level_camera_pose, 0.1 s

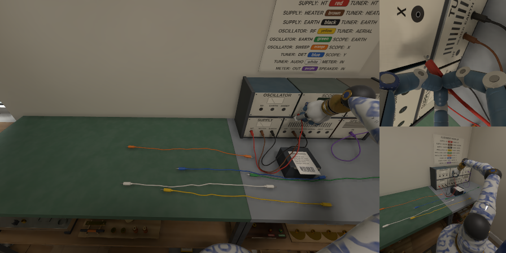R 489 448 611, -5 77 63, -25 60 -76, 1, tips 0 -9 131, 9 2 133, -7 1 134. Base. Head 1 39. Camera 620, 0 63 78, 100 0 0
R622612403495577563475560424001t500500500i500500500m500500500 B500500500 E500500

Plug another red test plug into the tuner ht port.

R624623403488575565480563425004t500511492i480491483m521491482
